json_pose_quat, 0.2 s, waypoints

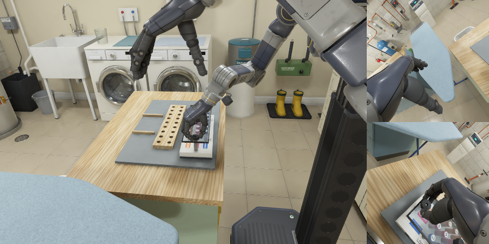R 415 45 110, -1 1 -100, 93 36 -1, 19, tips 15 29 124, 24 64 125, 6 64 125, -10 42 56, -22 42 51. L 419 362 471, 0 0 -100, -100 0 0, 96, tips 15 12 123, 21 -106 124, 4 -106 125, -13 -107 122, -28 -104 102. Base. Camera 321 816 627, 15 -85 -50, -99 -15 -5
{"right": {"position": [0.415, 0.045, 0.110], "rotation": [0.008, -0.566, -0.824, 0.000], "gripper": 0.019, "thumb": [0.015, 0.029, 0.124], "index": [0.024, 0.064, 0.125], "middle": [0.006, 0.064, 0.125], "ring": [-0.010, 0.042, 0.056], "little": [-0.022, 0.042, 0.051]}, "left": {"position": [0.419, 0.362, 0.471], "rotation": [0.002, 0.707, -0.707, 0.000], "gripper": 0.096, "thumb": [0.015, 0.012, 0.123], "index": [0.021, -0.106, 0.124], "middle": [0.004, -0.106, 0.125], "ring": [-0.013, -0.107, 0.122], "little": [-0.028, -0.104, 0.102]}, "base": [0.000, 0.000, 0.000]}

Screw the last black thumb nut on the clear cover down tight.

{"right": {"position": [0.416, 0.045, 0.110], "rotation": [0.000, -0.743, -0.669, 0.001], "gripper": 0.005, "thumb": [0.017, 0.050, 0.118], "index": [0.022, 0.055, 0.122], "middle": [0.006, 0.053, 0.120], "ring": [-0.011, 0.042, 0.056], "little": [-0.021, 0.042, 0.050]}, "left": {"position": [0.420, 0.362, 0.471], "rotation": [0.001, 0.707, -0.707, 0.000]}}
